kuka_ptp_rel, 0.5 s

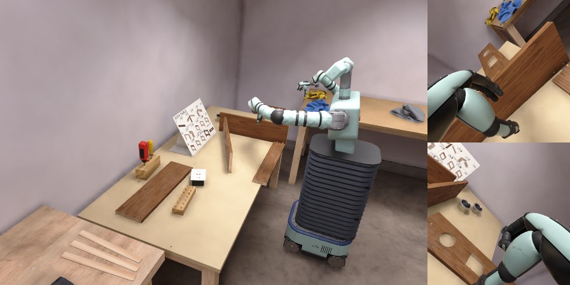R joints -8 68 51 140 102 -99 60, 372 -393 1054, 26 0 -97, 97 1 26, 32, tips 13 -14 102, 16 28 62, 5 34 54. L joints 91 35 -76 68 138 -65 -31, 564 -16 917, -4 -7 -100, -2 100 -7, 46, tips 12 -10 105, 18 -69 105, 4 -68 106. Torso joints 207. Base. Camera 115 1915 1787, 33 -81 -47, -92 -40 4

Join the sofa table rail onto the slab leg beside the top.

R: PTP_REL {A1 0.06, A2 0.44, A3 -0.10, A4 0.24, A5 -0.02, A6 -0.02, A7 0.58}
R: GRIP(35.5)
R: SET_index({index_x 1.0, index_y 5.4, index_z -6.4})
L: PTP_REL {A1 -0.15, A2 0.29, A3 0.11, A4 0.22, A5 0.08, A6 0.00, A7 -0.15}
L: GRIP(46.0)
SET_base({forward -17.2, left 28.3, turn_left 0.01})
